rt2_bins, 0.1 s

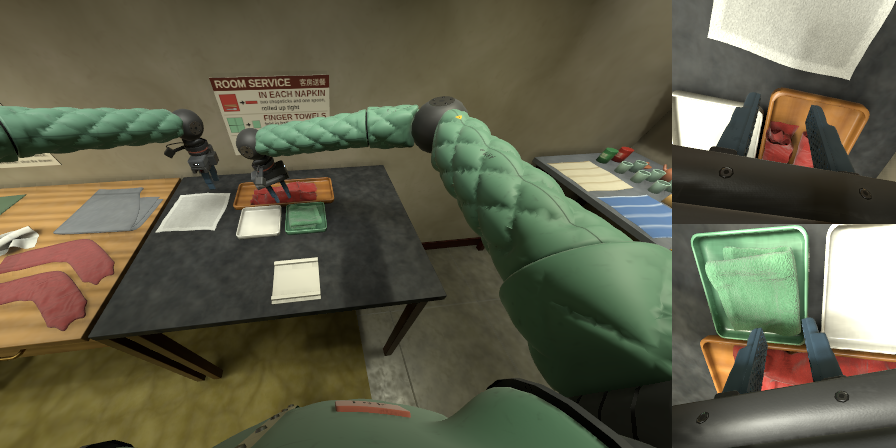R 791 107 920, -1 -26 -97, -17 95 -26, 34. L 879 358 942, 0 0 -100, 100 -1 0, 43. Base. Head -7 46. Camera 146 -5 1437, 68 -9 -72, -12 -99 0

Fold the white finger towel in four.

0 128 129 128 130 128 132 177 128 128 128 128 128 128 155 128 128 128 128 128
